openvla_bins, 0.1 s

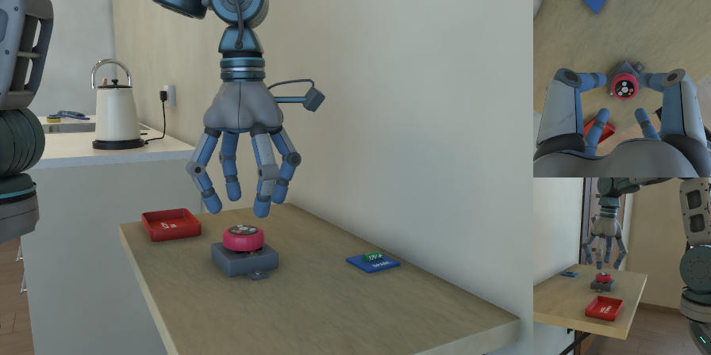R -28 27 612, 2 98 20, -90 11 -42, 75, tips 0 -47 157, 47 0 158, 0 47 158, -47 0 158. Base. Camera 250, 0 -98 -21

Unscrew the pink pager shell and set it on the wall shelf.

129 128 129 128 127 128 121 128 128 128 128 128 128 128 128 128 128 128 128 128 128 128
